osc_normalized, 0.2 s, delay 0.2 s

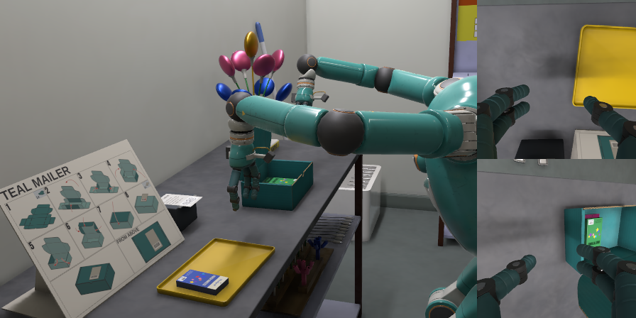R 565 -212 152, -1 41 -91, 0 91 41, 49, tips 0 -34 146, 12 32 147, -12 33 147. L 569 342 113, 4 0 -100, 8 100 0, 66, tips 0 42 146, 12 -41 147, -12 -41 147. Base. Camera 78 1544 593, 37 -89 -28, -93 -37 -6

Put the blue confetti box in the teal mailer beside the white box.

[0.000, 0.000, 0.000, 0.000, 0.000, 0.000, 0.21, 0.000, 0.000, 0.000, 0.000, 0.000, 0.000, 0.000, 0.000, 0.000, -0.018, 0.303, -0.022, 0.004, -0.010, -0.014, -0.05, 0.000, 0.000, 0.000, 0.000, 0.000, 0.000, 0.000, 0.000, 0.000, 0.000, 0.000, 0.000]
